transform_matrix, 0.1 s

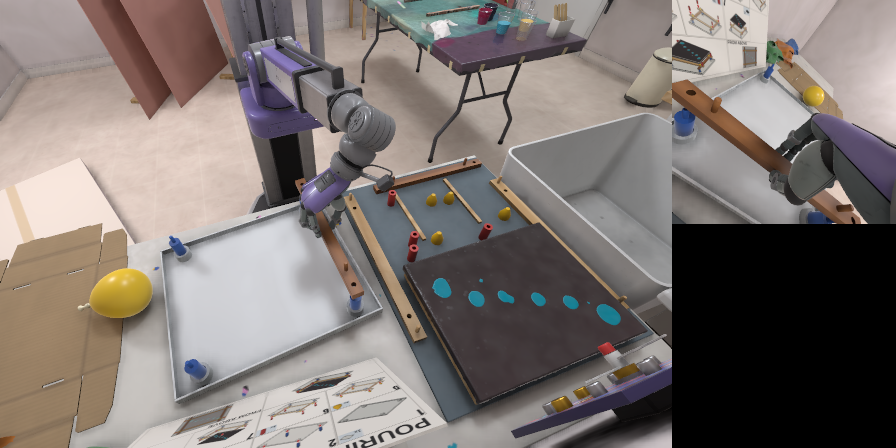R 688 -42 117, 0 0 -100, 9 -100 0, 19, tips 15 30 121, 23 64 123, 7 63 122, -8 29 72, -16 30 63. Base. Camera 1109 -143 639, -62 19 -76, 33 94 -3
matrix: 0.996 0.088 0.002 0.688 0.088 -0.996 0.000 -0.042 0.002 0.000 -1.000 0.117; gripper: 0.019; thumb: 0.015 0.030 0.121; index: 0.023 0.064 0.123; middle: 0.007 0.063 0.122; ring: -0.008 0.029 0.072; little: -0.016 0.030 0.063
base: 0.000 0.000 0.000

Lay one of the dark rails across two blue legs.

matrix: 0.995 0.097 0.002 0.688 0.097 -0.995 -0.014 -0.041 0.001 0.014 -1.000 0.113; gripper: 0.004; thumb: 0.018 0.049 0.114; index: 0.023 0.054 0.120; middle: 0.006 0.053 0.118; ring: -0.008 0.029 0.070; little: -0.015 0.030 0.065
